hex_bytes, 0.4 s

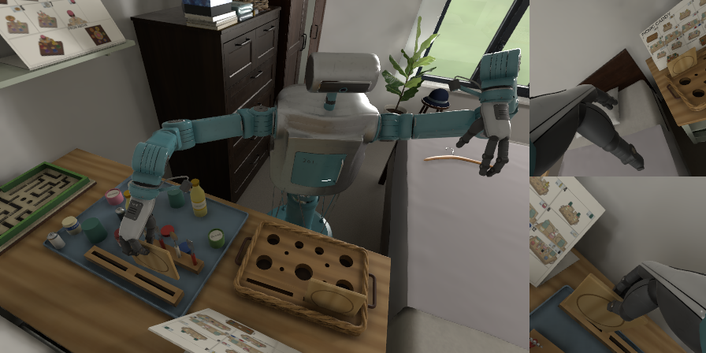R -269 565 366, -1 100 0, -37 -1 -93, 4, tips 14 36 123, 21 54 125, 4 55 125. L 557 384 541, 0 100 0, 2 0 100, 96, tips 15 12 123, 21 -106 124, 4 -106 125. Base. Camera 778, 3 66 75, 100 -4 0

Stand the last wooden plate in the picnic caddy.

CB17017E08048057B0FFF800800800800800800800800800800800800800800800000800800800800800800800800800800800800
